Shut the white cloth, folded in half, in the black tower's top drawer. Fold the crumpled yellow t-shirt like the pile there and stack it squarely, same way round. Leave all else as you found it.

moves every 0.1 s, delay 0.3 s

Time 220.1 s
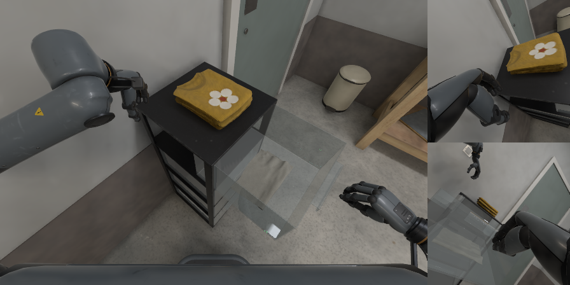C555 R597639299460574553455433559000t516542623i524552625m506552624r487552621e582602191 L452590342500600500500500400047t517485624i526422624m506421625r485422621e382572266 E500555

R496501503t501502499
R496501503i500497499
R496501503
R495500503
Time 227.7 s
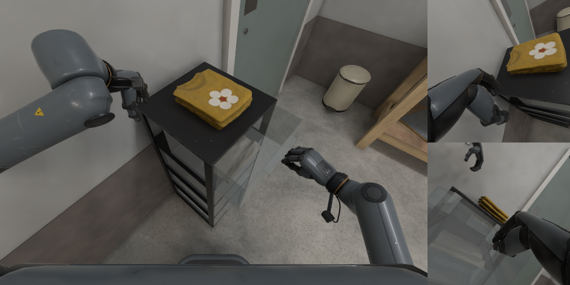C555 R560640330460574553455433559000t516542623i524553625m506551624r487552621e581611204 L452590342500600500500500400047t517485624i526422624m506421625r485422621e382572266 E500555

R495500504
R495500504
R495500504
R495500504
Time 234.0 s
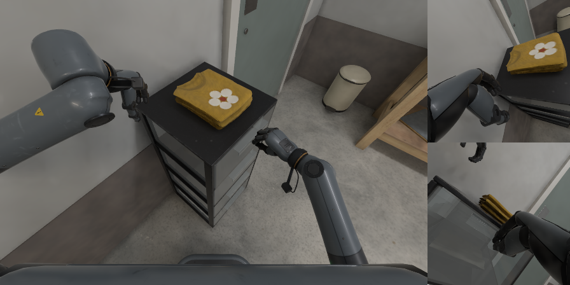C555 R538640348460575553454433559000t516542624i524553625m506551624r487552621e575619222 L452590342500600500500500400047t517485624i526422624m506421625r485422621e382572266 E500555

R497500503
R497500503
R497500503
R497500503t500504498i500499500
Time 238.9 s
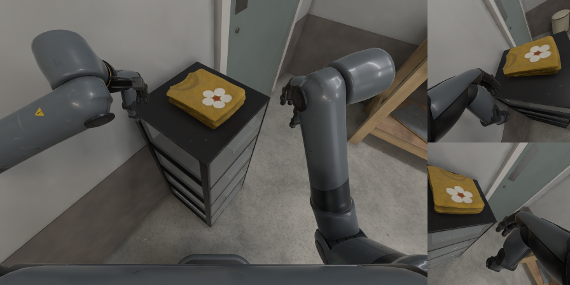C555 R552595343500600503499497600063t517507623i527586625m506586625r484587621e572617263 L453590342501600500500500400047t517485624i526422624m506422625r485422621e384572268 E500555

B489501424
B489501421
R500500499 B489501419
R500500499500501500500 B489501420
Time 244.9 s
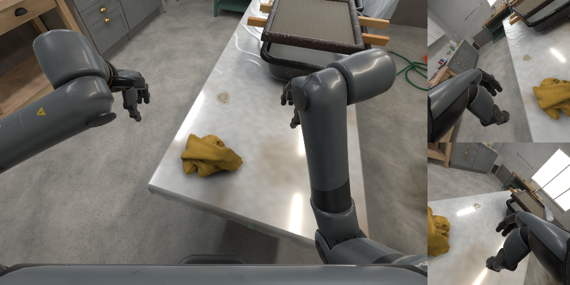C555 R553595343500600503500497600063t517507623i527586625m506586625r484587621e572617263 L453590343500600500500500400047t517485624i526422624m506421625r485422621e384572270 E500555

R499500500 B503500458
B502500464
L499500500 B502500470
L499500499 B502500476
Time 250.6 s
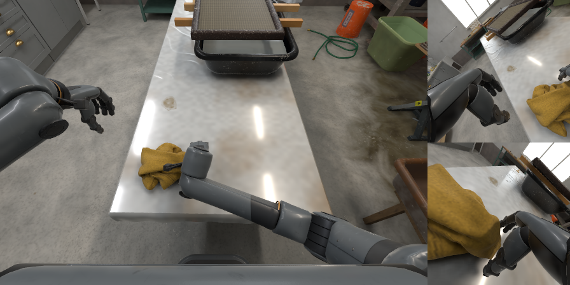C555 R485662341500600501497499600089t517494623i528599625m506600625r483599621e564616270 L426599340500600500497500400047t517485624i526422624m506421625r485422621e377572241 E500555

R500506500
R500505500 L500500500500501500500
R500503500
hold
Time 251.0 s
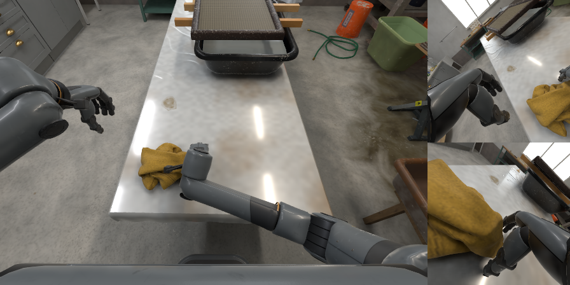C555 R485665341500600501497499600089t517494623i528599625m506600625r483599621e564616269 L426599340500600500497500400047t517485624i526422624m506421625r485422621e377572241 E500555

hold
R501500500t500503500i500499500m500499500r500499500
Rt500506500i500496500m500495500r500496500
Rt500506500
Rt500506500i500496500m500495500r500495500
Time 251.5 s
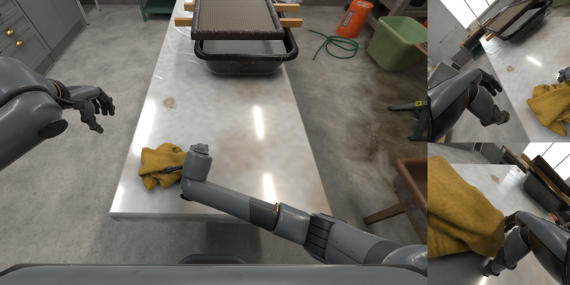C555 R485666341500600501497499600089t517494623i528599625m506599625r483599621e564616269 L426599340500600500496500400047t517485624i526422624m506421625r485422621e377572241 E500555

Rt500506500i500496500m500495500r500495500
Rt500506500i500496500m500495500r500495500
Rt500506500i500496500m500495500r500495500
Rt500505500i500496500m500495500r500495500
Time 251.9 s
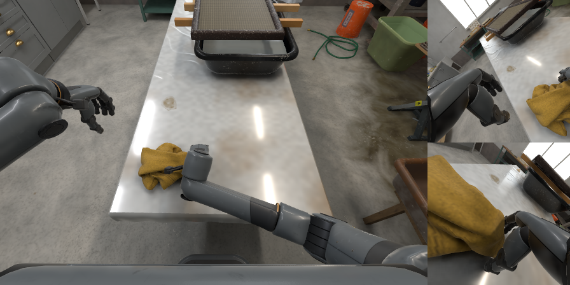C555 R485666341500600501497499600075t517502623i528594625m506593625r483593621e564616269 L426599340500600500496500400047t517485624i526422624m506421625r485422621e377572241 E500555

Rt500505500i500496500m500495500r500495500
Rt500505500i500496500m500495500r500495500
R500501500t500505500i500496500m500495500r500495500
Ri500496500m500495500r500495500
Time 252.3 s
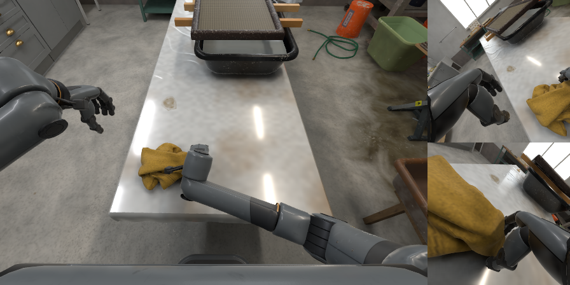C555 R485666341500600501497499600063t517508623i527589625m506587625r484587621e564616269 L426599340500600500496500400047t517485624i526422624m506421625r485422621e377572241 E500555

R500501500t500504500i500496500m500495500r500495500
R500502500i500496500m500495500r500495500
Rt500504500i500496500m500495500r500495500
Ri500496500m500495500r500495500
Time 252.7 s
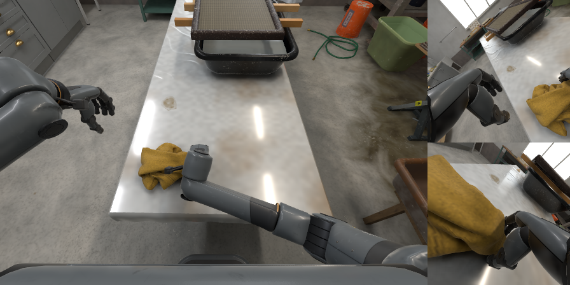C555 R485666341500600501497499600054t517513623i527584625m506582625r484581621e564616269 L426599340500600500496500400047t517485624i526422624m506421625r485422621e377572241 E500555

R500501500t500504500i500495500m500495500r500495500
Rt500504500i500495500m500495500r500495500
Rt500504500i500495500m500495500r500495500
Rt500504500i499495500m500495500r500495500
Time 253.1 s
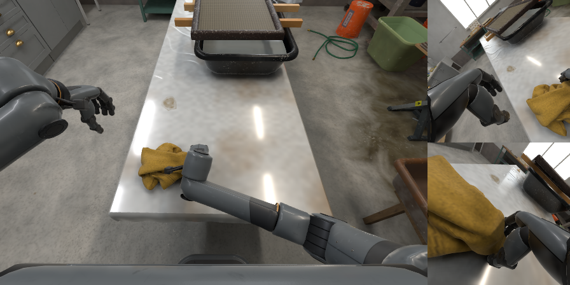C555 R485666341500600501497499600047t517515623i527580625m506576625r485575621e564616269 L426599340500600500496500400047t517485624i526422624m506421625r485422621e377572241 E500555

Rt500505500i499494500m500495500r500495500
R501502500t500505500i499494500m500495500r500495500
Rt500505500i499494500m500495500r500495500
R501501500t500505500i499494500m500495500r500495500
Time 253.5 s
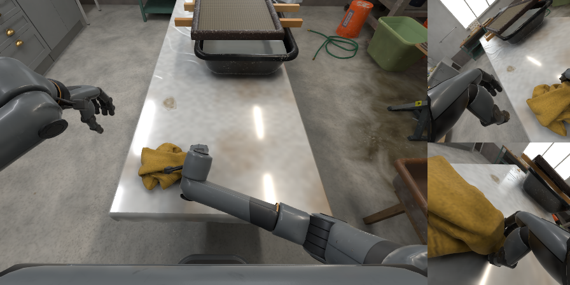C555 R485666341500600501497499600038t517517624i526574625m506570625r485569621e564616269 L426599340500600500496500400047t517485624i526422624m506421625r485422621e377572241 E500555

Rt500506500i499494500m500495500r500495500
Rt500506500i499493500m500494500r500495500
Rt500506500i499493500m500494500r500495500
Rt500506500i499493500m500494500r500495500
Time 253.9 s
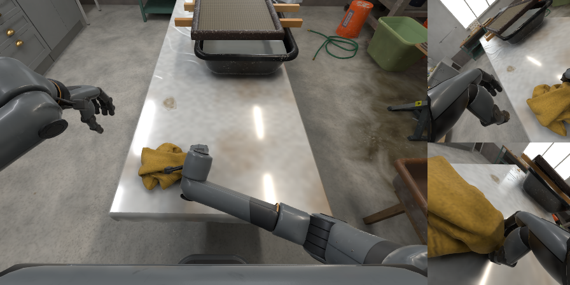C555 R485666341500600500497500600027t517521624i525567625m506564625r486563621e564616269 L426599340500600500496500400047t517485624i526422624m506421625r485422621e377572241 E500555

Rt500507500i499493500m500494500r500495500
Rt500507499i499493499m500494499r500494500
Rt500507499i499492499m500494499r501494500
Rt500507499i499493499m500494499r501494500
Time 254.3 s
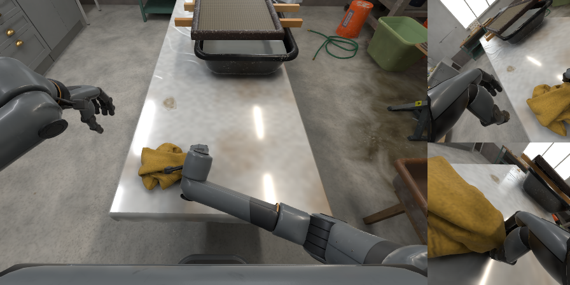C555 R485666341500600501497499600015t516527624i525559626m506557625r487557621e564616269 L426599340500600500496500400047t517485624i526422624m506421625r485422621e377572241 E500555

Ri499494499m500495500r501494500
Rt501506500i499494499m500495500
Rt501503500i500496499m500498500
Rt502515496i499491497m500496498
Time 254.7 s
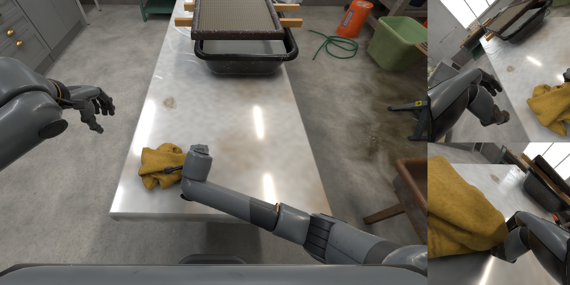C555 R485666341500600501497499600004t516531624i524552625m506551625r487550621e564616269 L426599340500600500496500400047t517485624i526422624m506421625r485422621e377572241 E500555

Rt504530489i499482493m500491495
Rt506541480i498475488m500487493
R500501500
Rt506540480
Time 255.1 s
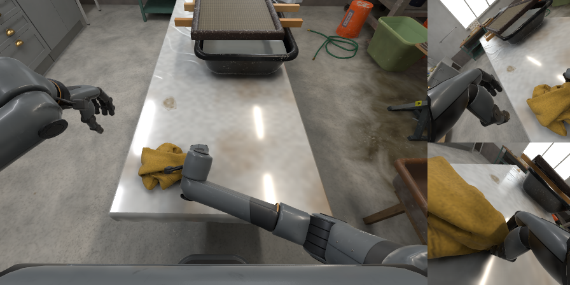C555 R485666341500600501497499600002t516532624i524550625m506550625r487548621e564616269 L426599340500600500496500400047t517485624i526422624m506421625r485422621e377572241 E500555

Ri498476487m500486492
Rt506541479
hold
Rt506540480
hold
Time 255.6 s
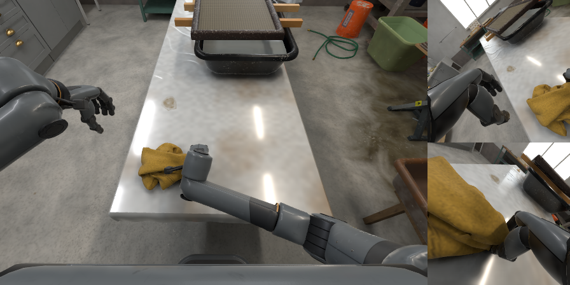C555 R485666341500600501497499600000t516534624i524551625m506550626r487548621e564616269 L426599340500600500496500400047t517485624i526422624m506421625r485422621e377572241 E500555

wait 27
R500499500
R501496501
R502491501
R503485501
R503481501
R503476502
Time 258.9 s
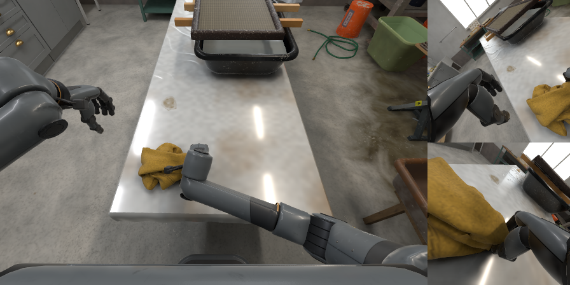C555 R486664341500600501497499600000t516534624i524551625m506550626r487548621e564616269 L426599340500600500496500400047t517485624i526422624m506421625r485422621e377572241 E500555

R504473503
R506473504
R506474504
R507474504501499500500e506496507
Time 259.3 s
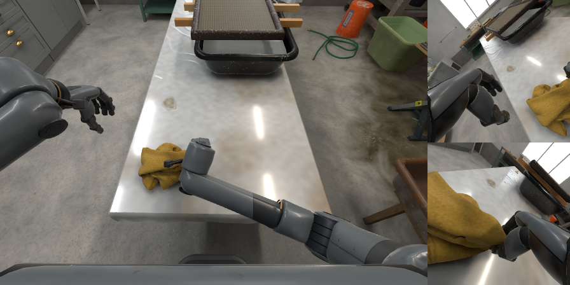C555 R487654342500600501497499600000t516534624i524551625m506550626r487548621e566616270 L426599340500600500496500400047t517485624i526422624m506421625r485422621e377572241 E500555

R508474503502499500500e508496507
R509474504503499500500
R510475504504499500500
R512475504504499500500
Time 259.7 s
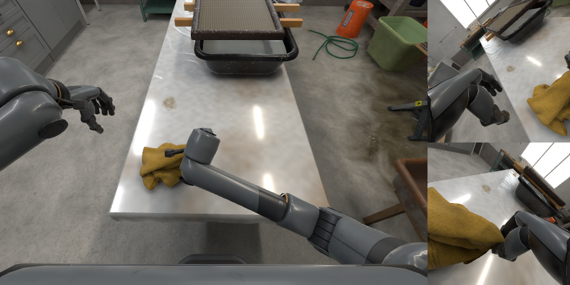C555 R490644343500600502496498600000t516534624i524551625m506550626r487548621e567615272 L426599340500600500496500400047t517485624i526422624m506421625r485422621e377572241 E500555

R512475505504498500500
R513476506504498500500
R514476506504499500500
R514476505504499500500
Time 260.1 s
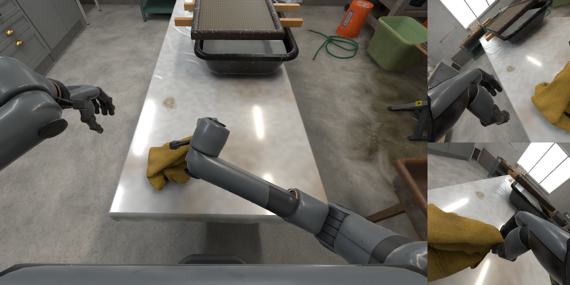C555 R495631346499600508494492599000t516534624i524551625m506550626r487548621e572613273 L426599340500600500496500400047t517485624i526422624m506421625r485422621e377572241 E500555

R513476505504498500500e512494504
R513476505504498501500e512493504
R514476506504499501500
R513476506504499500500
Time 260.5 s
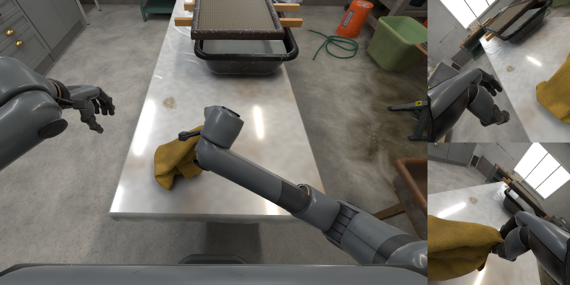C555 R501621348499599514492486599000t516534624i524551625m506550626r487548621e576611275 L426599340500600500496500400047t517485624i526422624m506421625r485422621e377572241 E500555

R512475505504499500500
R512475504504498500500
R512475505505498500500
R511476505505499501500
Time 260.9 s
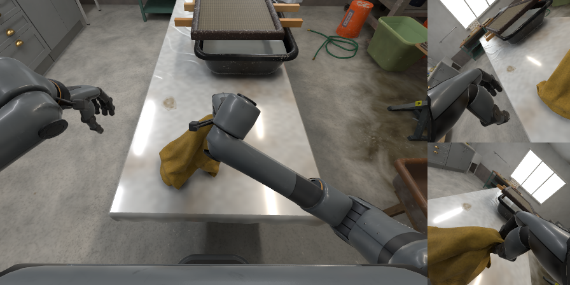C555 R506610351498598520490480597000t516534624i524551625m506550626r487548621e580609276 L426600340500600500496500400047t517485624i526422624m506421625r485422621e377572241 E500555

R511476505505499501500
R511475505505499501500
R511475505505499501500e508492506
R511475505505498500500
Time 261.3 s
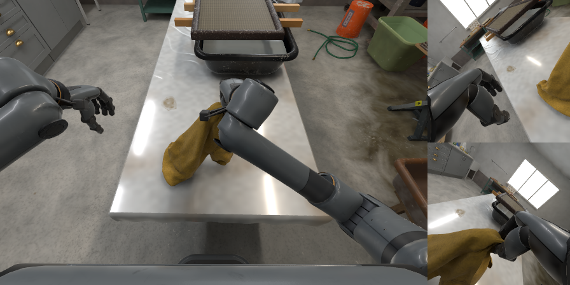C555 R511600353496596527488473595000t516534624i524551625m506550626r487548621e583607277 L426599340500600500496500400047t517485624i526422624m506421625r485422621e377572241 E500555

R511475505504498500500
R510474504504499501500
R510475504505499501500
R509478504505499501500
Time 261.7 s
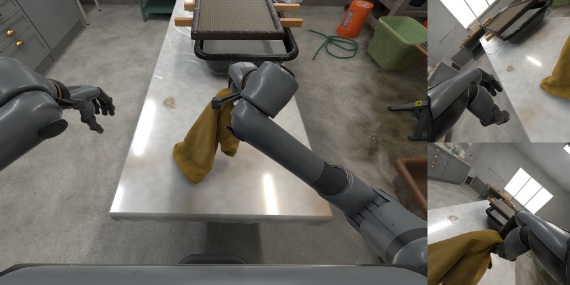C555 R516589356495594534486466593000t516534624i524551625m506550626r487548621e586604280 L426599340500600500496500400047t517485624i526422624m506421625r485422621e377572241 E500555

R508480504504499500500
R507484503503499500500
R505489502
R502495501
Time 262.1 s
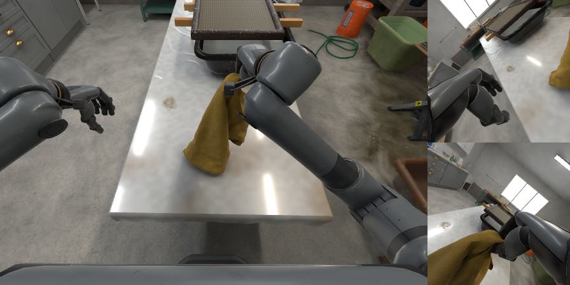C555 R520579358493592540485460590000t516534624i524551625m506551626r487548621e588601281 L426599340500600500496500400047t517485624i526422624m506421625r485422621e377572241 E500555

hold
R500499500
hold
hold
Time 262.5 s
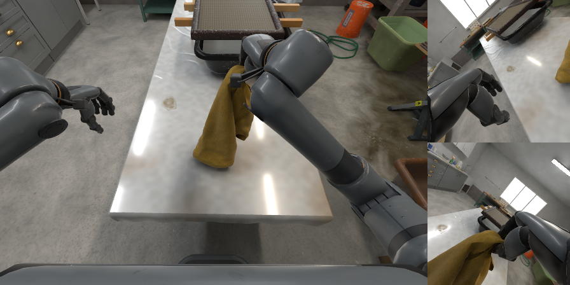C555 R521576359493591541485459590000t516534624i524551625m506551626r487548621e588601282 L426599340500600500496500400047t517485624i526422624m506421625r485422621e377572241 E500555

hold
R500500500
hold
hold
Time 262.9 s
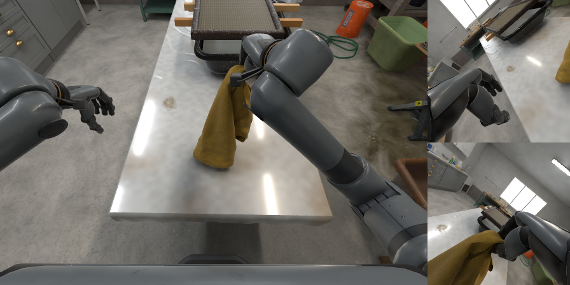C555 R521576359493591541485459590000t516534624i524551625m506551626r487548621e588600282 L426599340500600500496500400047t517485624i526422624m506421625r485422621e377572241 E500555

R500500500
hold
hold
hold
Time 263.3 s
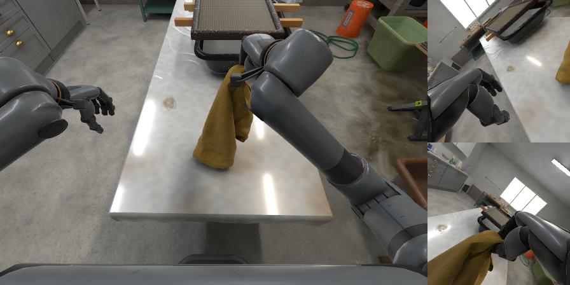C555 R521576359493591541485459590000t516534624i524551625m506551626r487548621e588600282 L426599340500600500496500400047t517485624i526422624m506421625r485422621e377572241 E500555

hold
hold
hold
hold
hold
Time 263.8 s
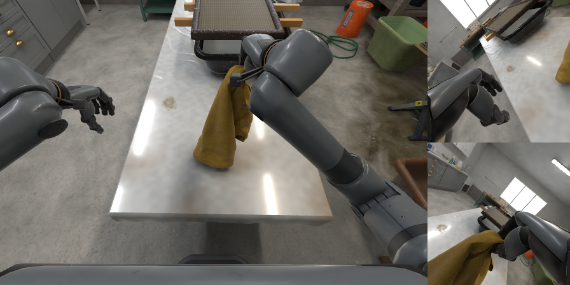C555 R521576359493591541485459590000t516534624i524551625m506551626r487548621e588601282 L426599340500600500496500400047t517485624i526422624m506421625r485422621e377572241 E500555

hold
R500499500
R501496501502499501500
R501491502504499501500
R502486503505500501500
R502481504507499501500
R503478505508499501500
R503476506509499502500
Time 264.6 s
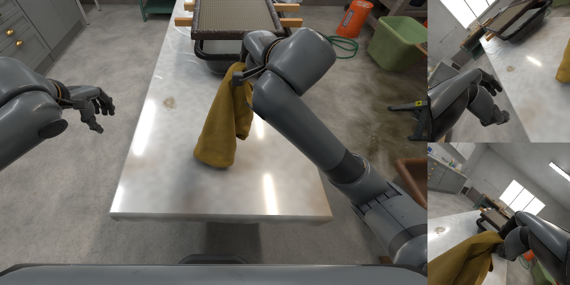C555 R521572360492589545485454588000t516534624i524551625m506551626r487548621e588600283 L426599340500600500496500400047t517485624i526422624m506421625r485422621e377572241 E500555

R503475505510499502500
R502474505510499502500
R502474504510499502500e504494504
R502475504509499502500
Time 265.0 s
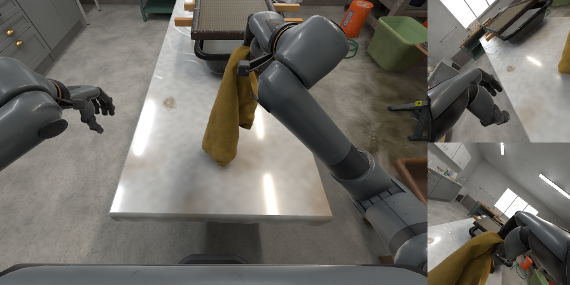C555 R523562363489582556485443580000t516534624i524551625m506551626r487548621e589599284 L426599340500600500496500400047t517485624i526422624m506421625r485422621e377572241 E500555

R502475504509499502500
R501474503510499502500
R500474503509499502500
R500475503509499502500
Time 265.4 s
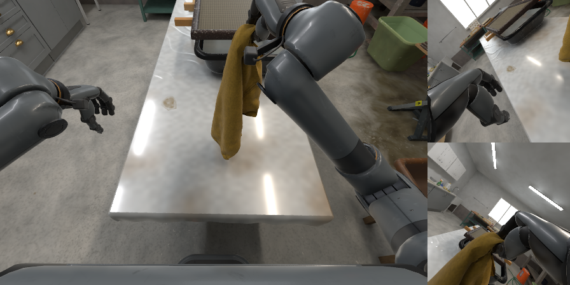C555 R523550365486573567485432571000t516535624i524551625m506551626r487548621e590596286 L426599340500600500496500400047t517485624i526422624m506421625r485422621e377572241 E500555

R501475502509499502500
R501475502509498502500
R500477502508498502500
R500480501506499502500
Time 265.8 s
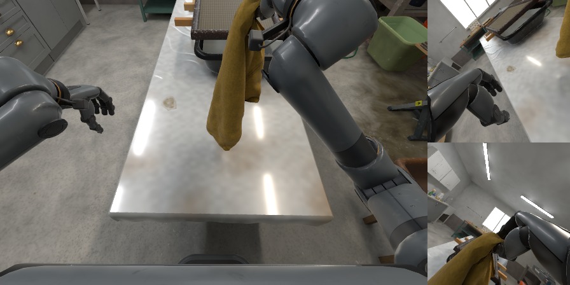C555 R523540367483564575486423562000t516535624i524551625m506551626r487548621e590595288 L426599340500600500496500400047t517485624i526422624m506421625r485422621e377572241 E500555

R501484501505500501500
R501488500504500501500
R500494500
R500498500
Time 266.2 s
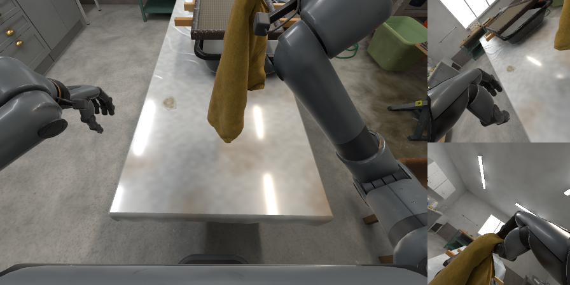C555 R523530368480555581487416553000t516535624i524551625m506551626r487548621e589593290 L426599340500600500496500400047t517485624i526422624m506421625r485422621e377572241 E500555

R500500500501499500500
hold
R500500499500500500500
hold
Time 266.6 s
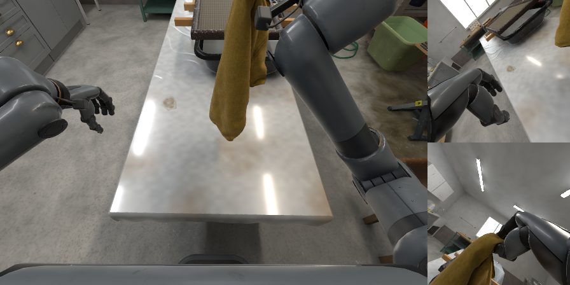C555 R523528368479553582487415551000t516535624i524551625m506551626r487548621e588593290 L426599340500600500496500400047t517485624i526422624m506421625r485422621e377572241 E500555

hold
hold
E500488
E500467
E500449
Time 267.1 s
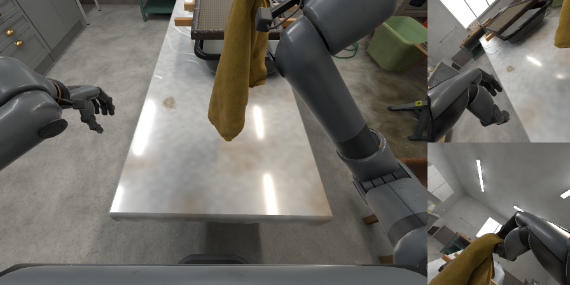C555 R523528368479553582487415551000t516535624i524551625m506551626r487548621e589593290 L426599340500600500496500400047t517485624i526422624m506421625r485422621e377572241 E500555

E500449
hold
hold
hold
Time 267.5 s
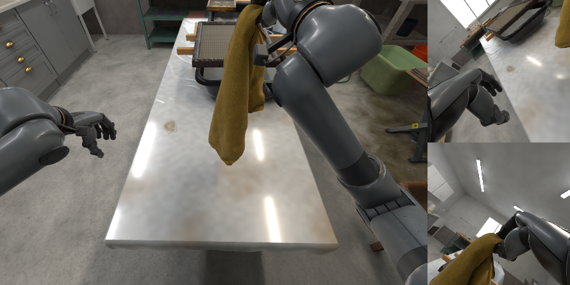C545 R523531366479553582487415551000t516535624i524551625m506551626r487548621e588596288 L426602338500600500496500400047t517485624i526422624m506421625r485422621e377575238 E500545

hold
hold
hold
hold
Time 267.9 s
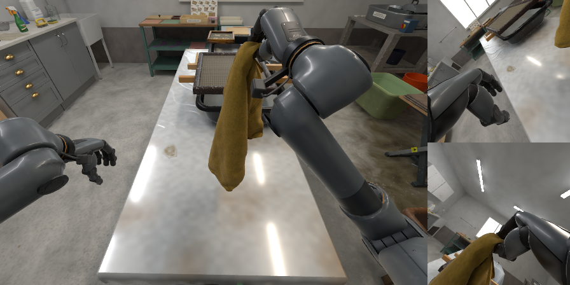C542 R523532365479553582487415551000t516535624i524551625m506551626r487548621e588597287 L425603337500600500496500400047t517485624i526422624m506421625r485422621e377576238 E500542

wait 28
L503495503501502500500t500502500i500498500m500498500r500498500
L507490507503504499500t500505500i501495500m500495500r499494500
L510486511505506499500
L513482514505507498500
L515479517506509498500r500499500
L516477518508511498500
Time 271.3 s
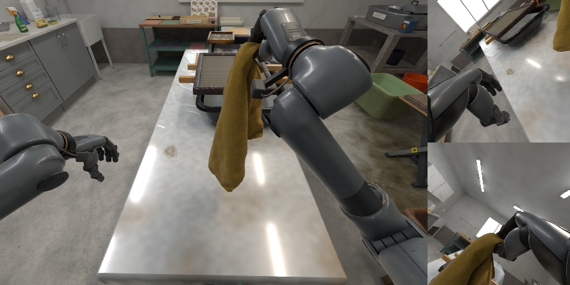C542 R523532365479553582487415551000t516535624i524551625m506551626r487548621e588597287 L428600340501600504491504401054t517488624i527418624m506418625r484417621e377576240 E500542

L517477518508511498500
R500499500 L517478517508511497500
L516478516508511497500
L516480515508511498500
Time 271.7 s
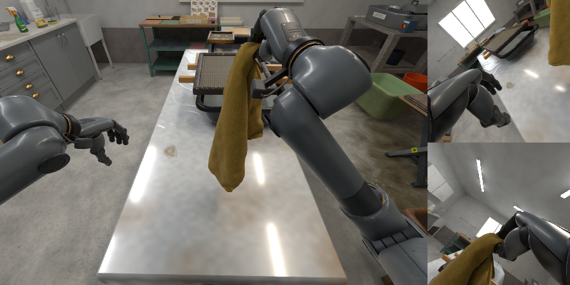C542 R523532365479553582487415551000t516535624i524551625m506551626r487548621e588597287 L435590348505599514476514404057t517490624i527417624m506417625r484416621e378575248 E500542

L516481514508511498500
L515482512508511497500
L514484511507511495500
L514485510507511494500
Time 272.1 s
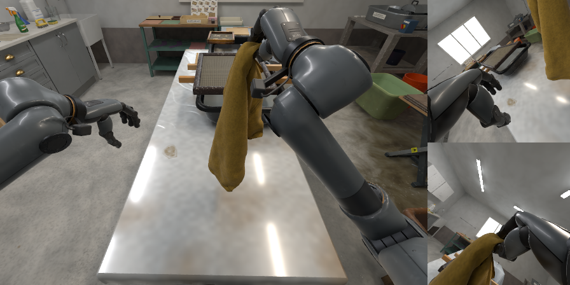C542 R523532365479553582487415551000t516535624i524551625m506551626r487548621e588597288 L442581355511597524461526412057t517490624i527417624m506417625r484416621e379575254 E500542

L514485510507510494500
L513486510506510494500
L513486509506511493500
L514487509506511493500
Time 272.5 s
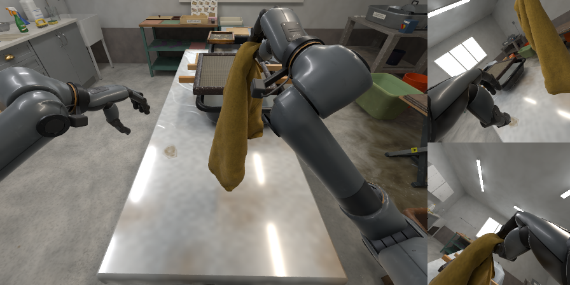C542 R523532365479553582487415551000t516535624i524551625m506551626r487548621e588597288 L449574360523592531449538423057t517490624i527417624m506417625r484416621e381578259 E500542

L513487509506510493500
L513487509506510493500
L513488508506510493500
L513489507506510494500
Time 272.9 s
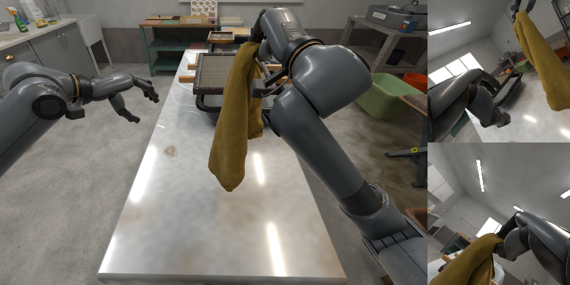C542 R523532365479553582487415551000t516535624i524551625m506551626r487548621e588597288 L455568365537587534442550435057t517490624i527417624m506417625r484416621e385580265 E500542

L512490507506510494500
L512491506506511493500
L512491505506511493500
L512492505506510494500
